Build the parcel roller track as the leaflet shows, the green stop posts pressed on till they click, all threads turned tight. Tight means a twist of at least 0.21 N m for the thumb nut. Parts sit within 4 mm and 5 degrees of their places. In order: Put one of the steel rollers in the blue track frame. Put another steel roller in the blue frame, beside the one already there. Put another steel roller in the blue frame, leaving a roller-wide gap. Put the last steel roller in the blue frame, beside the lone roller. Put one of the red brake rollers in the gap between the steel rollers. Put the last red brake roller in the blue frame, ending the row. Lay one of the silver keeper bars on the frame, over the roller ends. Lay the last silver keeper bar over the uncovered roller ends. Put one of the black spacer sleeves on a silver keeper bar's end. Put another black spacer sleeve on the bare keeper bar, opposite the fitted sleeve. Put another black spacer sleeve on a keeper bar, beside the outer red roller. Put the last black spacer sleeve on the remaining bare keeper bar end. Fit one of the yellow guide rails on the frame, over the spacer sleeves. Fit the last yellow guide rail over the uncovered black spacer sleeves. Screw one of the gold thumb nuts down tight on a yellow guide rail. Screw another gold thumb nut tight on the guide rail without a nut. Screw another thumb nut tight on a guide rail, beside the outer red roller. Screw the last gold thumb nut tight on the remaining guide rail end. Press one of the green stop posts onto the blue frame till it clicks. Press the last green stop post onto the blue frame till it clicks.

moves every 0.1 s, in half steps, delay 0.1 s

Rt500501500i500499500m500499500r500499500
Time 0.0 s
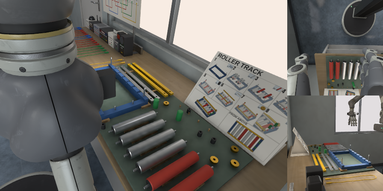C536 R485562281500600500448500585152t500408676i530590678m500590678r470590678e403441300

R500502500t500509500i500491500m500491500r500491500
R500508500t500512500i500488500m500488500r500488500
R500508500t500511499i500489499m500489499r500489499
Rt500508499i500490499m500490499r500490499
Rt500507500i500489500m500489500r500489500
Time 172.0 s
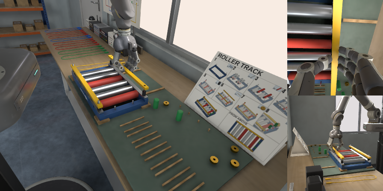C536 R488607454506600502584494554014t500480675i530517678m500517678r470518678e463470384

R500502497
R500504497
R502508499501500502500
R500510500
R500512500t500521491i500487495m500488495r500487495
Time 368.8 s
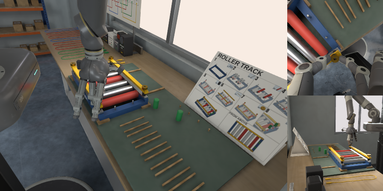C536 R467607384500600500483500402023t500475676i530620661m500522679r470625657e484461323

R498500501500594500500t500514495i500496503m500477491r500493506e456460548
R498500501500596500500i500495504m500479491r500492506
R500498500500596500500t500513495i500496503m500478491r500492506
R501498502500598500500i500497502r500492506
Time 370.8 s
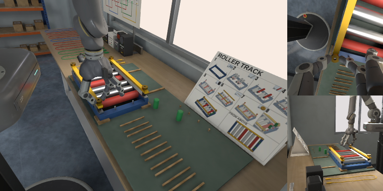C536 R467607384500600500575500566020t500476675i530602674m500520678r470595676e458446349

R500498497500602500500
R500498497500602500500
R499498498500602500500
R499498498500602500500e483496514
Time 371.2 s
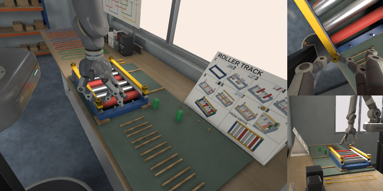C536 R468607384500600500600500492020t500476675i530602674m500520678r470595676e453445354

R499498498500600500500
R499498498500600500500
R499498498500602500500
R499498498500602500500
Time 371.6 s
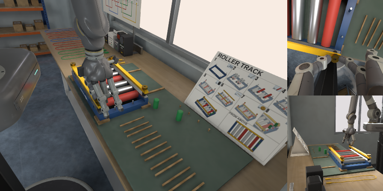C536 R468607384500600500564500424020t500476675i530602674m500520678r470595676e449444358

R500498500500578500500
R500498500500536500500
hold
hold
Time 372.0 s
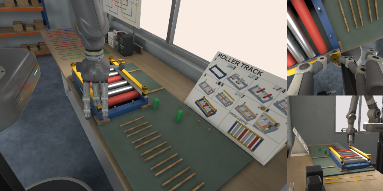C536 R468607384500600500514500401020t500476675i530602674m500520678r470595676e446444361

hold
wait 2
R498496501
hold
hold
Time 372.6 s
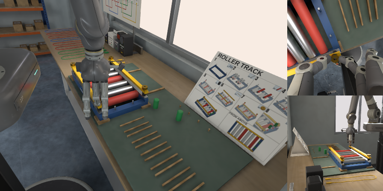C536 R468607384500600500514500401020t500477675i530602674m500520678r470595676e446444361

R500496500500498500500t500510497i500505497m500483494
Rt500503499i500502499m500494498
R500496500500496500500t500499500i500501500m500501500
R500498500500494500500t500498500i500499500m500502500
R500498500500480500500t500497500m500503500
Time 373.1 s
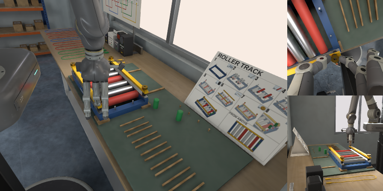C536 R468607384500600500516500401023t500476676i530603674m500522678r470595676e446444360

R500500500500458500500t500496500i500498502m500503500
R499500498500430500500t500497500i500501500m500504500r500505497
R499500498500408500500i500512493r500515492
R500500500500400500500i500514491r500517491e522502479
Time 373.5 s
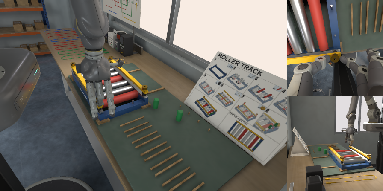C536 R467607384500600500547500412030t500472676i530601674m500525679r470596675e447444359

R500500500500398500500t500499500i500517488r500520487
R500500500500398500500i500511491r500515489
R499500498500400500500i500505496r500511492
R499500498500400500500i500505496r500506495
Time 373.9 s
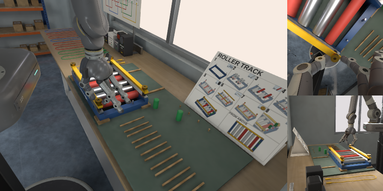C536 R467607384500600500596500471033t500471676i530617663m500527679r470618662e452444355

R500500500500398500500i500509492
R500500500500398500500i500505496r500501499e529506473
R500500500500400500500i500504496
R502500499500400500500
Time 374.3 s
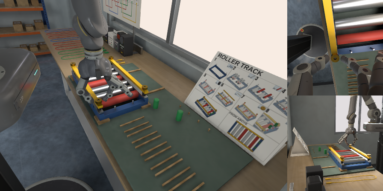C536 R467607384500600500588500548033t500471676i530622659m500527679r470624657e457445350

R500500500498398501500
R500500500498398501500
R500500500500400500500
R500500500500400500500
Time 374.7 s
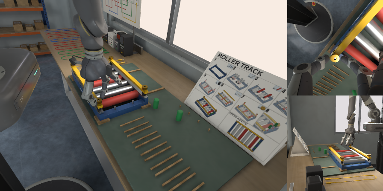C536 R467607384500600500527500596033t500471676i530624657m500527679r470624657e462447345

R500500500500398500500
R500500500500398500500
R500500500500398500500
R500500500500398500500
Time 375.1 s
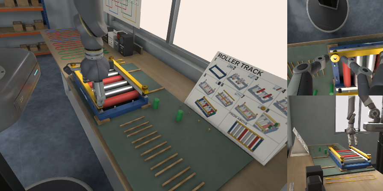C536 R467607384500600500451500587033t500471676i530624657m500527679r470624657e467449340

R500500500500400500500e526514475
R500500500500402500500
R500500500500402500500
R500500500500402500500
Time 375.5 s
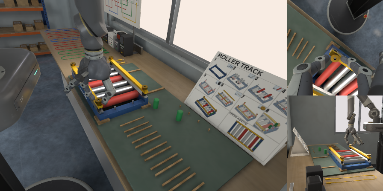C536 R467607384500600500407500536033t500471676i530625657m500527679r470624657e473452335

R500500500500404500500
R500500500500404500500
R500500500500404500500
R500500500500402500500
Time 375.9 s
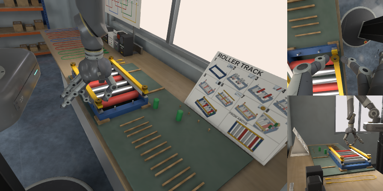C536 R467607384500600500412500453033t500471676i530625657m500527679r470624657e476454331

R500500500500404500500e517514480
R500498500500430500500e519516479
R500500500500470500500
R500500500
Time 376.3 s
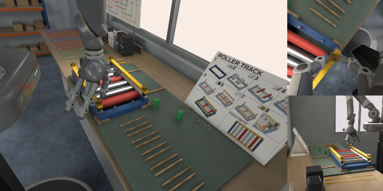C536 R467607384500600500460500408033t500471676i530625657m500527679r470624657e480457327

hold
Rt500501500m500498500
Rt500505500m500494500
R500500500500502500500
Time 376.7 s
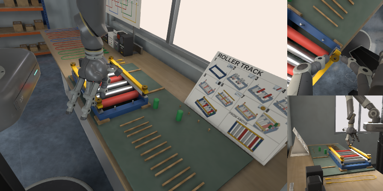C536 R467607384500600500462500407033t500471676i530625657m500527679r470624657e480458327

R500500500t500505500m500494499
R500500500500504500500t500505500m500498499
R500500500500516500500t500501500m500498499
R500500500500532500500t500505498i500497503m500489497r500497502
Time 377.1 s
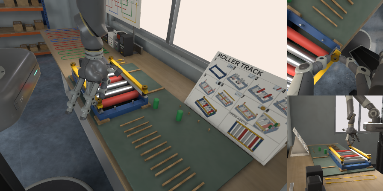C536 R467607384500600500461500408023t500476676i530625657m500522679r470624657e480458327

R499500498500556500500t500510496i500493506m500481493r500493506e477482522
R500500500500582500500t500514495i500493506m500477491r500492506e457466545
R500500500500596500500t500514495i500492506r500492506
R501498502500600500500i500492506m500478491r500492506
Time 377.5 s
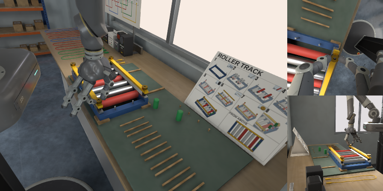C536 R467607384500600500426500433020t500477676i530619662m500520678r470619662e475454333

R502498499500602500500t500514495i500492506r500492505
R500500500500602500500i500492505r500492505
R500500500500604500500i500492505r500492505
R502498499500606500500i500492505r500492505
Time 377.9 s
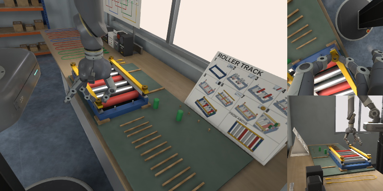C536 R467607384500600500400500495019t500477676i530611668m500520678r470610668e469450338

R502498499498604501500i500492505r500492504
R500500500498604501500i500493504r500491504
R502500499500604500500
R502498499500604500500
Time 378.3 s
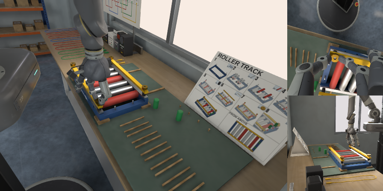C536 R467607384500600500435500576019t500477676i530600674m500520678r470599674e464448343

R499498498500606500500
R500500500500606500500
R500500500500604500500
R499498498500604500500
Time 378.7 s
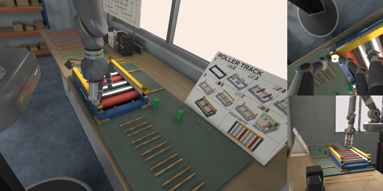C536 R467607384500600500511500599019t500477676i530598675m500520678r470596675e459446349

R499498498500604500500
R500500500500604500500
R502500499500584500500
R499500498500542500500
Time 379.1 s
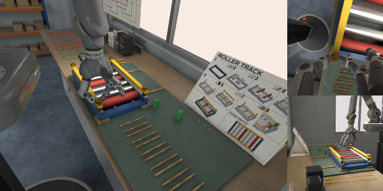C536 R467607384500600500573500569019t500477676i530598675m500520678r470595675e453444353

R499502498500512500500
Rt500511496i500499500m500481493r500500501
Rt500507498i500501499m500487496r500503499
R500500500t500503499i500505497m500493498r500507497
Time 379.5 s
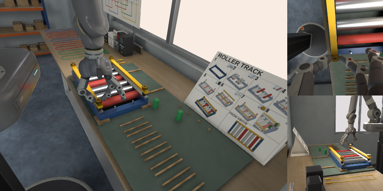C536 R467606384500600500589500545019t500478675i530598675m500520678r470596675e452444354

Ri500510494r500511494
Ri500511494r500512494
Ri500509495r500509494
R500500500i500506496r500506496
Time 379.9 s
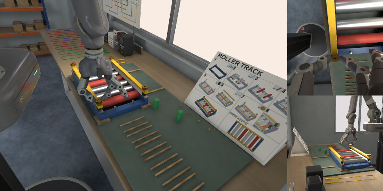C536 R467606385500600500589500545020t500477675i530608669m500521678r470609669e452444354

hold
Ri500502498r500503498
hold
Rt500503499m500494498
R500502497t500501500m500498500r500499500
R500504497500498500500t500499500i500499501m500501500r500499501
